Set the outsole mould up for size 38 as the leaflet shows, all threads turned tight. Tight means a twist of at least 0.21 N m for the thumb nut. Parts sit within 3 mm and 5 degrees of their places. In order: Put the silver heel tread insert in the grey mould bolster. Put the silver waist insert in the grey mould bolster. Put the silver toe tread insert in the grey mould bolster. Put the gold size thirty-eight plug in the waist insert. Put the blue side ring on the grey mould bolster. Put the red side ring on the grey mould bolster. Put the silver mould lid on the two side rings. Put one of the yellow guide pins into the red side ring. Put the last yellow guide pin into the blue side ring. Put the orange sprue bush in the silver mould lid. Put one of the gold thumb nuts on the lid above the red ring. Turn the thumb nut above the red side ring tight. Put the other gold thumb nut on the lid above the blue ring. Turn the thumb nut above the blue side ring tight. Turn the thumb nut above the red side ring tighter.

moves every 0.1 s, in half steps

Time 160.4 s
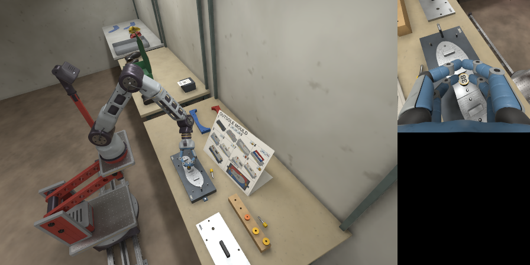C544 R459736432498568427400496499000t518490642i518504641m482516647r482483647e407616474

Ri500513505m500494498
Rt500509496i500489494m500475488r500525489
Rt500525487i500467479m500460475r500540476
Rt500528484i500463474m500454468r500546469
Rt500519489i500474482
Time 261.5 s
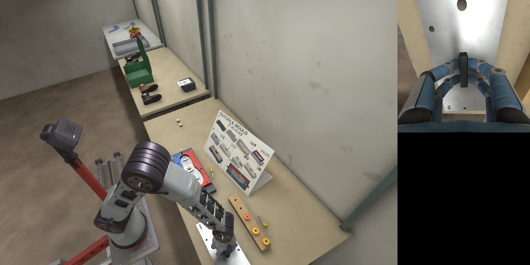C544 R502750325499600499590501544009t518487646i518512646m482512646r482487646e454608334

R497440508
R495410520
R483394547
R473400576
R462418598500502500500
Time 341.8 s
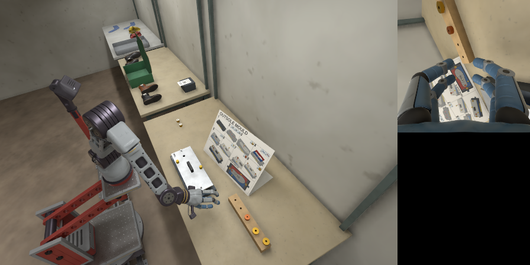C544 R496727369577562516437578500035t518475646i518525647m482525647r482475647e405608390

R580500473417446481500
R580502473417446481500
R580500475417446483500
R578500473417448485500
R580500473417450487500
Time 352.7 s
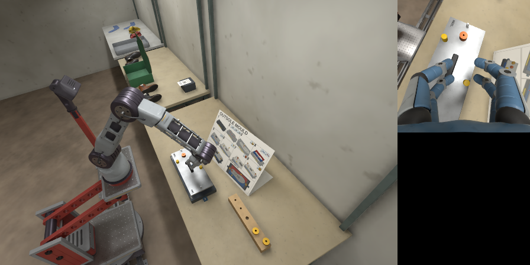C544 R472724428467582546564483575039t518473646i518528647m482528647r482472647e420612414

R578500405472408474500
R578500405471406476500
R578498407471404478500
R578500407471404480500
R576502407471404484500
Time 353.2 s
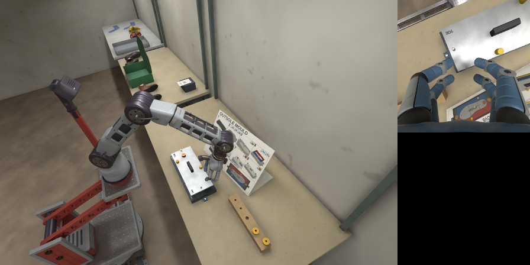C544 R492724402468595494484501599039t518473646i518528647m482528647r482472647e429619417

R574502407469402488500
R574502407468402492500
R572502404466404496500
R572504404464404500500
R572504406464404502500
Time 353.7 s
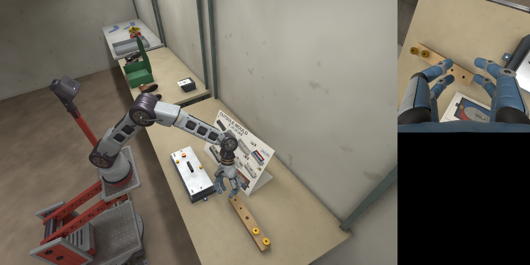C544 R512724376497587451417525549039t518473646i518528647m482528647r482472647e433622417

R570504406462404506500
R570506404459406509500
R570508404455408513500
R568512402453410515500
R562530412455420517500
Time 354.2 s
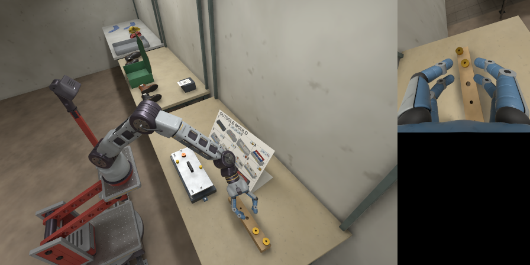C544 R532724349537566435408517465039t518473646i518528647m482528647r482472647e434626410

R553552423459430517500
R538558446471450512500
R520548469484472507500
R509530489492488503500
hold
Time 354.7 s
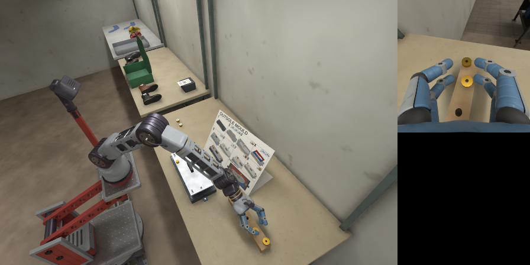C544 R540734339552557436422501437039t518473646i518528647m482528647r482472647e439636401

R498504500500498500500
hold
hold
R500500500
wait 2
R496506494i500499500m500499500r500501500
R495514490502502502500
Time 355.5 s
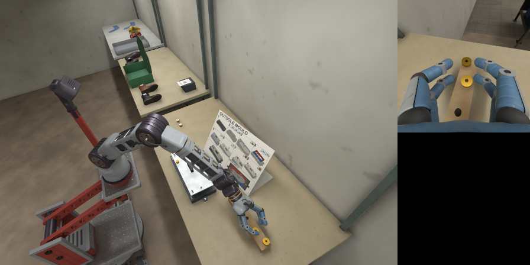C544 R540734339553557437423501436039t518473646i518528647m482528647r482472647e439636400

R495526492
R498534498
R500530500
R500518500
R500508500
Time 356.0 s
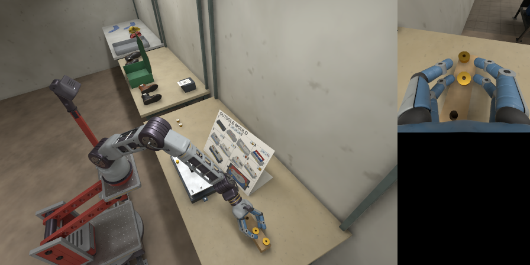C544 R539741338552558437422501437038t518473646i518527647m482527647r482473647e442640399

hold
hold
hold
Rm500493500r500508500
hold
Rm500494500r500506500
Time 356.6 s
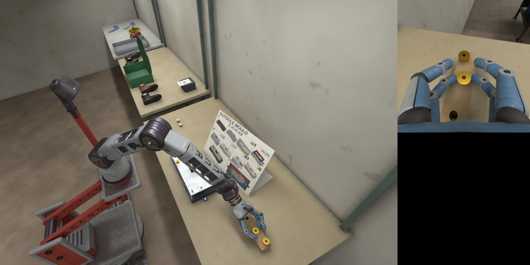C544 R539742338552558437422501437038t518473646i518527647m482522647r482479647e442640399

hold
Rm500497500r500502500
Rm500496499r500504499
Rm500494499r500505499
Rm500494499r500506498
Rm500493498r500507498
Rm500493498
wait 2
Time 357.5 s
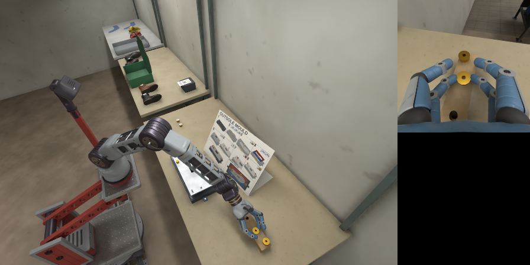C544 R539742338552558437422501437038t518473646i518527647m482520647r482480647e442640399

R500488500
R498474500
R493444508
R483424519502502500500
R457420543504504498500
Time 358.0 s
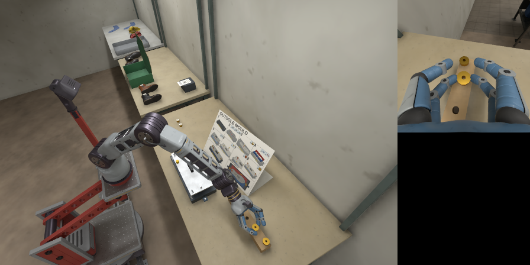C544 R537731340551558437422501437038t518473646i518527647m482520647r482480647e437633401

R429438570506508498500
R410464590506512500500
R401486598504514502500
R399498602504514502500
R397500602502514502500
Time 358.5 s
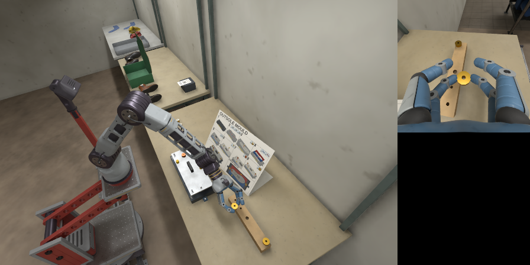C544 R515722362546561435417504445038t518473646i518527647m482520647r482480647e424614414

R397502602502514502500
R397502604500512502500
R397502604498512502500
R399502602496512502500
R404502594494512502500
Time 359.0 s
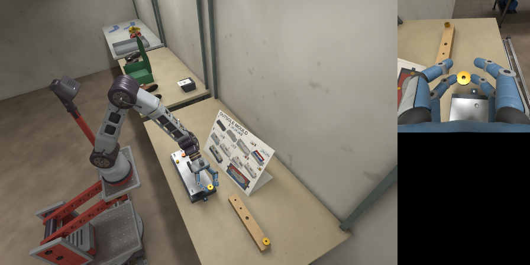C544 R488723388538560430411503454038t518473646i518527647m482520647r482480647e413605430

R414504583494510502500
R442522558496508502500
R468536534
R489532513
R496512504
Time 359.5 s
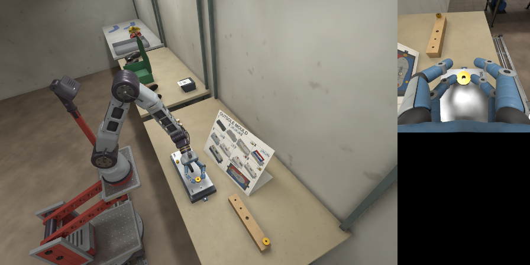C544 R475728401534558426409501459038t518473646i518527647m482520647r482480647e413606439

hold
hold
hold
R502500496
R505500492
R509504481
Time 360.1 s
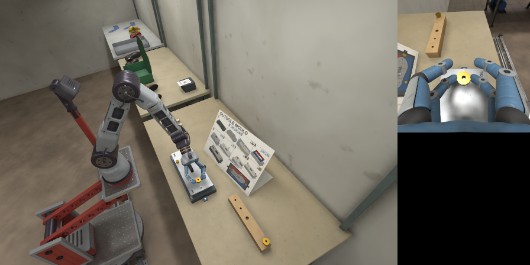C544 R475728400534558426409501459038t518473646i518527647m482520647r482480647e413606439

R514506473
R514506471
R509504479
R505506488
R502510498
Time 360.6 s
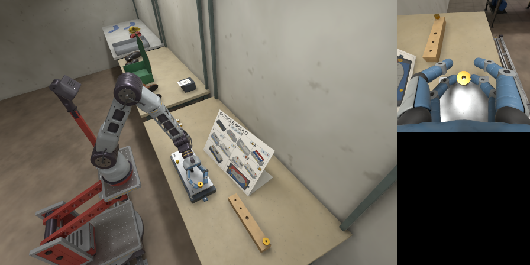C544 R478729395534558426409501459038t518473646i518527647m482520647r482480647e416608436

R500518500
R500522500
R500518500
R500512500
hold
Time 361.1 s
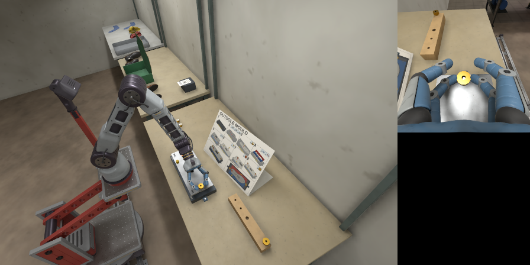C544 R478734395534558426409501459038t518473646i518527647m482520647r482480647e420610436

hold
hold
R500500500500500502500
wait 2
Rm500500499r500501500
Rm500500499
Rm500500501r500500499
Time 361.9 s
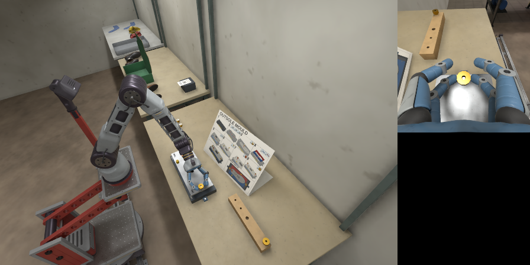C544 R478734395534558426409500459038t518473646i518527647m482521647r482479647e420610436

Rt500499500i500501500m500500501r500499500
Rt500498500i500502500
Rm500501499r500499500
Rt500497500i500503500m500503499r500498500
Rt500499500i500502500
Ri500501500m500504500r500497500
Rt500501500i500499500m500505500r500494500
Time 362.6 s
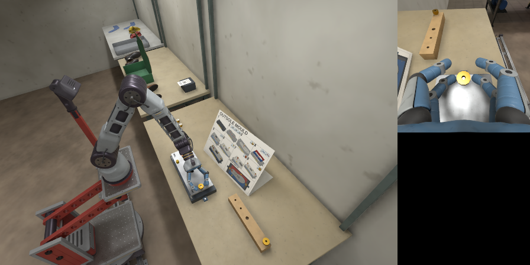C544 R478734395534558426409500459044t518470646i518530647m482525647r482475647e420610436

Rm500505500
hold
hold
hold
R502480502500504500500
R502462500504510502500
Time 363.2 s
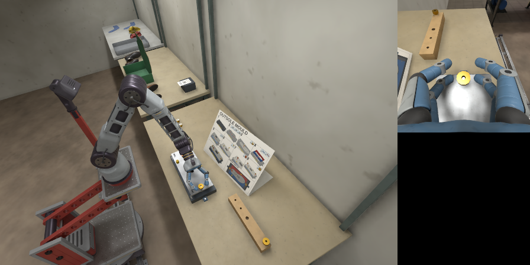C544 R478733395533558426409500459043t518471646i518529647m482529647r482471647e419610436

R504452500510528507500
R506460498517544513500
R506474500531556516500
R506488498541560513500
R506496498552558507500
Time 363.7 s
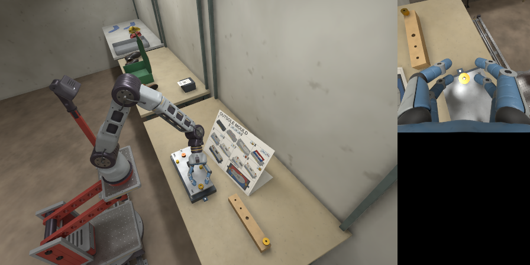C544 R478725395499575434400495496042t518471646i518529647m482529647r482471647e416607432

R502500498556554500500
R500498498561550490500
R498498498561544482500
R496498496556538474500
R496504498548532471500
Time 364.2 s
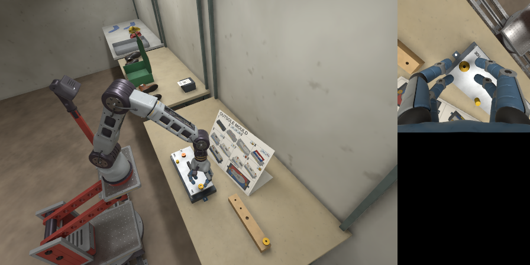C544 R478725396490598484406496535042t518471646i518529647m482529647r482471647e411605418

R498520498531520478500
R498534498517510487500
R498528502506504494500
R498510500
hold
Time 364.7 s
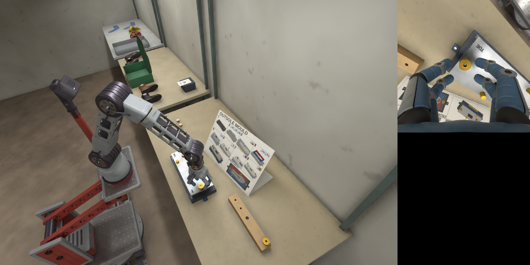C544 R478730396501600500410501544042t518471646i518529647m482529647r482471647e409604414

hold
hold
R498504502502502500500t500503500i500496500m500496500r500505499
R494508502t500506500i500493500m500493500r500508499
R496516502t500509500i500490500m500490500r500507500
R498524500t500504500i500495500m500495500r500505500
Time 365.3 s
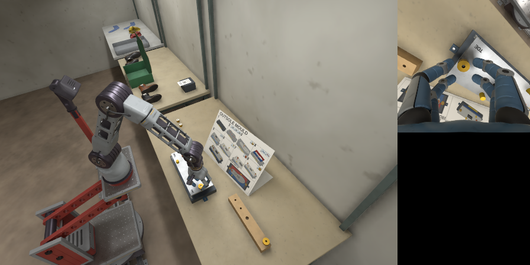C544 R477732397501600501410500544031t518477646i518523647m482523647r482477646e410604413

R500530500t500504500i500495500m500495500r500505500
R500528500i500496499m500495499r500504499
R500520500t500511496i500484494m500483494r500516494
R500510500t500501500i500499500m500499500r500502500
R500504500t500504499i500495499m500495499r500505499
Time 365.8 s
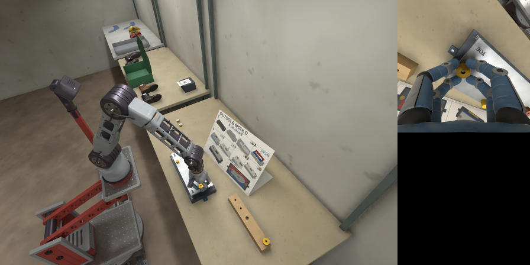C544 R477738397501600501410500544010t518485644i518511644m482511644r482488644e413607412

Rt500497502i500507503m500507503r500494503
hold
Rm500505501
Rt500500501i500499500m500498500r500501500
Rt500504500i500495500m500495500r500505500
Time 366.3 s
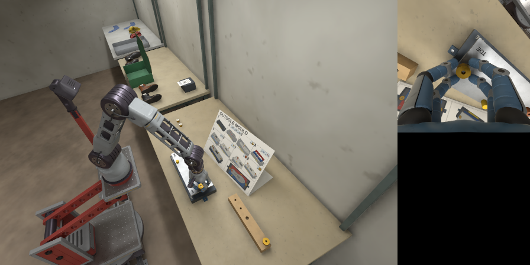C544 R477738397501600501410500544019t518483646i518517646m482517647r482483646e413607412

R500498498t500505500
R500498498502502500500t500505500i500496500m500496500r500504500
R500500498502504500500t500503499i500495498m500494498r500505498
R500500500500514500500t500510495i500485493m500483492r500515493
R500500500500532498500t500510495i500485493m500483492r500515493
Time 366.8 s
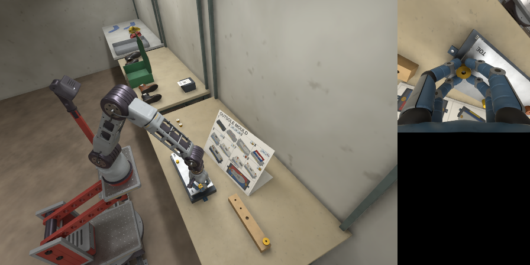C544 R477738396501600502412500548002t518490645i518508644m482510646r482491645e413607412

R500500500500568498500t500506498i500492497m500489495r500510496
R500498498500600500500t500506498i500491496m500489495r500511495
R500498500500616500500t500507498i500489496m500487495r500512495
R500500500500620500500t500507497i500489495
R500498500500620500500r500512495
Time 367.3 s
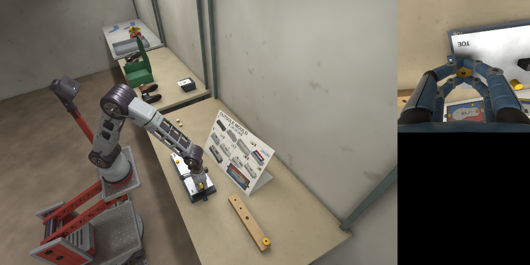C544 R477738397502600500478500597000t519494644i518505644m482506645r482494644e413607413

R500500498500620500500t499505498i500491496m500490495r500511496
R500500498500620498500t499503499i500494498m500493497r500507497
R500500500500620498500t499501500i500496499m500496498r500504498
R500500500500620500500t499500500i500498500m500497499r500502499
R500500500502622500500t500499501i500499500m500499500r500501500
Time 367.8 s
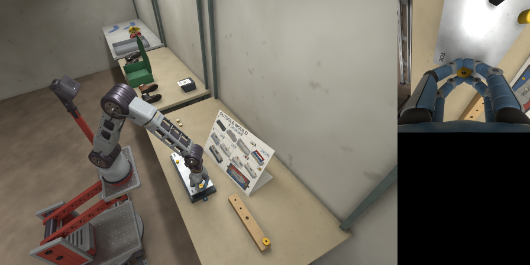C544 R477738396501600498575501566000t519494645i518506645m482507645r482494645e413607413

R500500498500622498500t500499501i500501500m500499500r500500501
R500500498500620498500t500499501m500499500
R500502500500620500500t499498501i500501501m500501500r500499500
R500502500502620500500i500502501r500499500
R500502498500620500500
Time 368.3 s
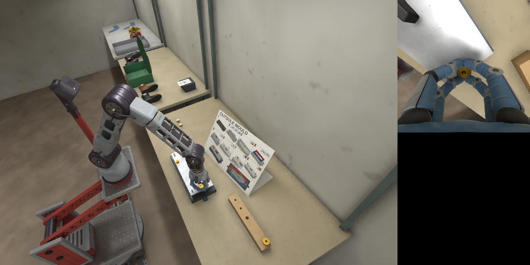C544 R477738396499600498594500465000t519492646i518507645m482508646r482493646e414607413

R500502498500620500500r500498500
R500502498500622500500t500499500
R500502500500622498500
R498502500500620498500m500501501r500499501
R498500500500620500500i500502501
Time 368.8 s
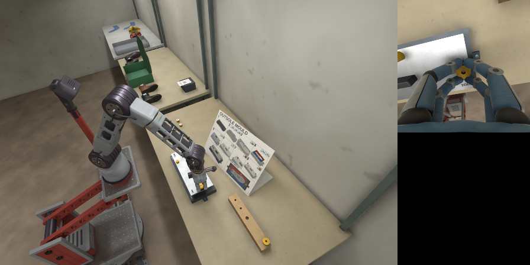C544 R477738396498600500513500401000t519491646i518507645m482508646r482492645e414607412

R500500500500620500500
R500502500500620500500
R500502500500620498500
R500502500500622498500
R500502500500622498500
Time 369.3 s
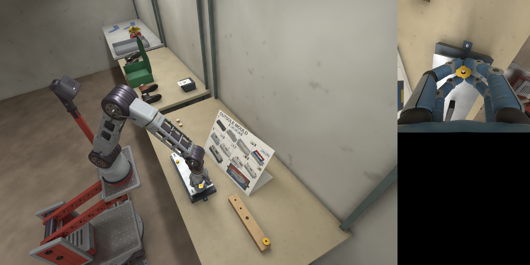C544 R477738396499600502419500442001t519491646i518508646m482509646r482492646e414607412

R500502500500616500500
R500500500500594500500
R500500500500570500500
R500502498500538500500
R500502498500514500500
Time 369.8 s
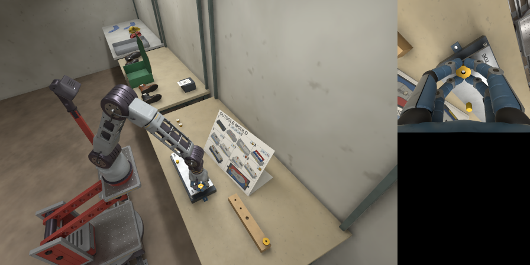C544 R477738396500600502401500512001t519491646i518508646m482509646r482492646e414607412

hold
hold
hold
R500500500500496500500t500497501i500503501m500502500r500497501
R500500500500488500500t500494501i500507501m500506500r500493501
R500502498500474500500t500492500i500509500m500508500r500491500
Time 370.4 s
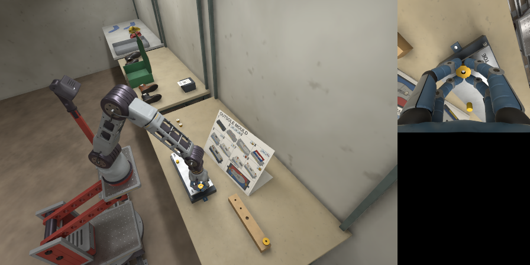C544 R477738396500600502400500510006t519488647i518510646m482511646r482490646e413607412

R500502498500438500500i500508500m500507500r500492500
R502500500500402500500
R502500500500382500500
R500500500500378502500
R500500500500378502500
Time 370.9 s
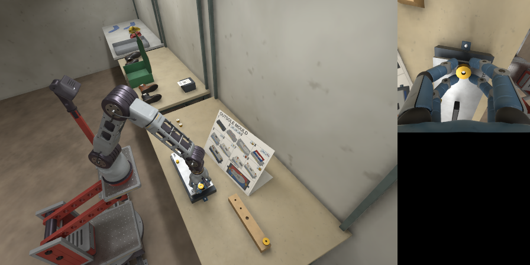C544 R477738396499600502426500433020t519482646i518518646m482518646r482482646e414608412

R500500500500378500500
R500500500500380500500
R500500502500380500500
R500500502500378500500
R500500500500378500500
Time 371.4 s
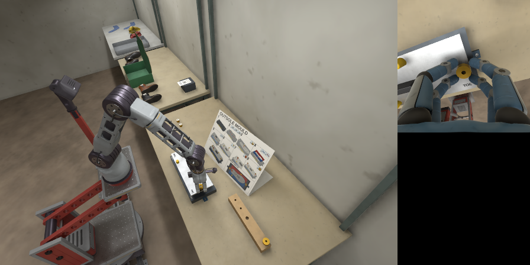C544 R477738396498600500524501403020t519482646i518518646m482518646r482482646e415608412

R500500500500378500500
R500500500500378500500
R500500500500378500500
R500500500498380500500
R500500500498380500500
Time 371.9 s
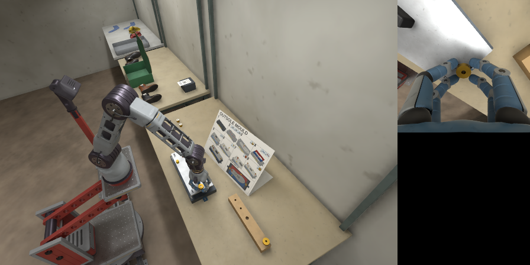C544 R477738396500600498597500477020t519482646i518518646m482518646r482482646e414607413

R500498500500378502500
R500500500500378502500
R500500500500378500500
R500500500500378500500
R500500500498380500500
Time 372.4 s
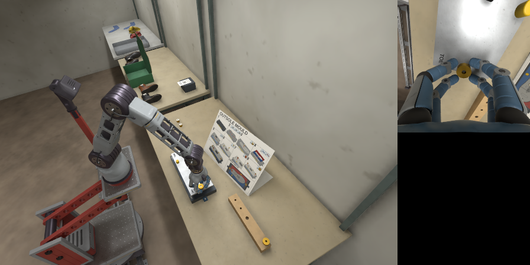C544 R477738396501600499565500576020t519482646i518518646m482518646r482482646e413607413

R500500500498380502500
R498500500500378502500
R500500500500378502500
R500500500500378500500
R500500500500378500500
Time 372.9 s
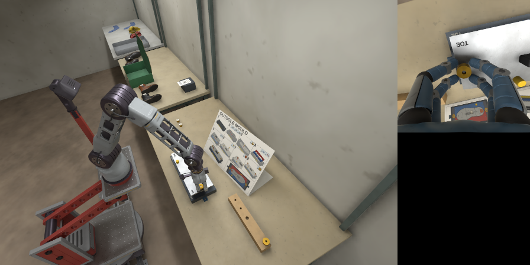C544 R477738396502600500464500593020t519482646i518518646m482518646r482482646e413607412

R500500498500382500500
R500500500500404500500
R500500500500430500500
R500500500498462500500
hold
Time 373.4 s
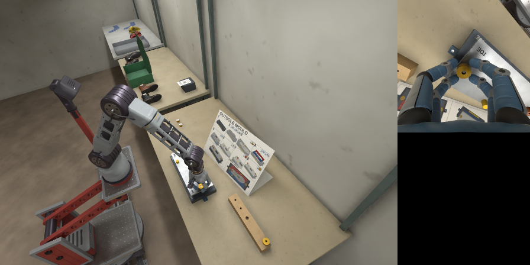C544 R477738396501600502410500544020t519482646i518518646m482518646r482482646e413607412

hold
hold
Rt500502500i500497500m500497500r500503500
Rt500504500i500495500m500495500r500505500
R500500500500502500500
R500500500500504500500t500504500i500495500m500495500r500505500
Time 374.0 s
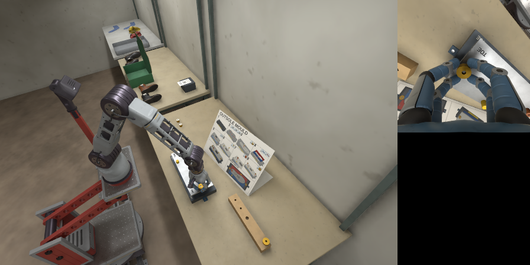C544 R477738396501600501410501544012t519486646i518514646m482514646r482486647e413607412

R500500500500514500500t499500500i500499500m500499500r500501500
R500500500502532500500t500507498i500489496m500489496r500511496
R500500500502568500500t500515493i500478489m500478489r500522489
R500500500500600500500t500520490i500471484m500471483r500529484
R500500500500616500500t500510495i500483491m500482491r500517491
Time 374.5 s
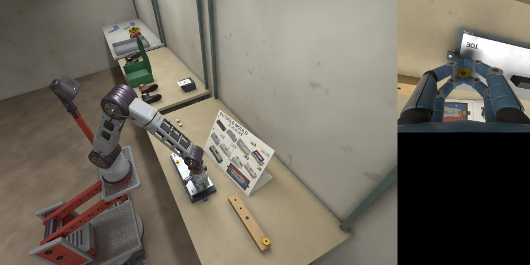C544 R477738397501600501447500585000t519496643i518504643m482504643r482495644e413607412

R500498498500620498500t499508497i500485493m500484493r500516492
R500496498500622498500t499505498i500489495m500488495r500512494
R500498500500622500500t499504499i500491496m500489496r500510496
R500498500500620500500t499502500i500493497m500493497r500507497
R500498498500620500500t499500500i500496498m500496498r500504498
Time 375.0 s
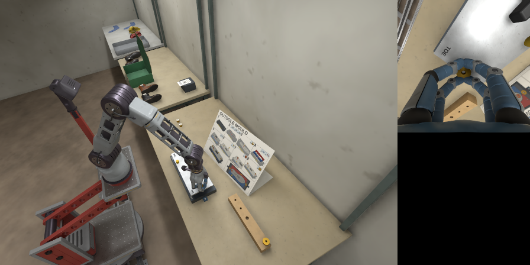C544 R477738396501600498549501587000t519495644i518505644m482505645r482494645e413607413

R500500498500620500500t499499500i500498499m500498499r500502499
R500500500500622498500t499498501i500499500m500499500r500501500
R500500500500622498500i500501500m500500501r500499500
R500500498502622498500t499498502i500501501m500501501
R500500498502620500500t499498501i500502501r500499500
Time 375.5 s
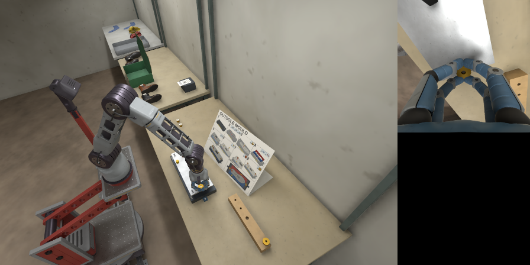C544 R477738396500600498600500497000t519494645i518506645m482507645r482493645e414607413

R500500498500620500500t499497501m500502500r500499501
R500502500500620500500i500502501r500498501
R498502500500622500500
R498502500500622500500i500503501m500501501
R500502498500622500500m500501501
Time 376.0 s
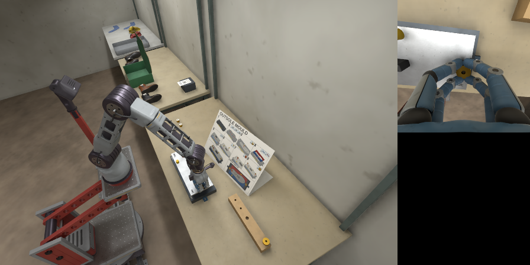C544 R477738396498600499544500410000t519492645i518507645m482508646r482492646e415608413

R500502498500620498500
R500502500500620498500t500499501
R500500500500620498500
R500502500500622500500
R500502500500622500500
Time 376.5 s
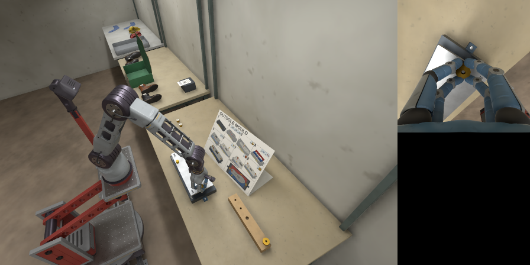C544 R477738396498600501441500419002t519491646i518509646m482509646r482492646e414608412

R500502500500620500500
R500500500500620498500
R500500500500618498500
R500500500500596498500
R500502498500570500500
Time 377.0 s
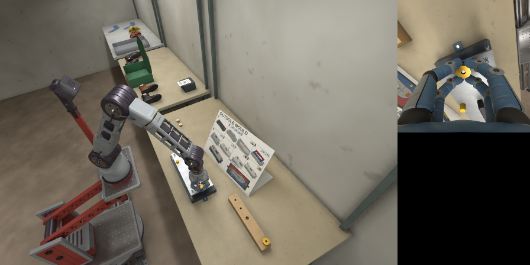C544 R477738396501600502400501502003t519490647i518509646m482509646r482492646e414607412

R500502498500538500500
hold
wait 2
Rt500499500i500501500m500501500r500498501
R500500498500496500500t500496500i500504500m500504500r500495501
R500500498500488500500t500493500i500508501m500507500r500491501
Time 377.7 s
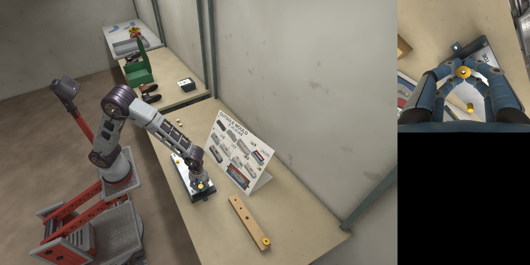C544 R477738396501600502401501512005t519489646i518510646m482510646r482492646e414607412

R500500498500474500500t500493500i500508501m500508500r500491501
R500500500500438500500m500507500r500492500
R500500500500402502500r500496500
R500500500500382502500m500501500r500499500
R502500500500378500500
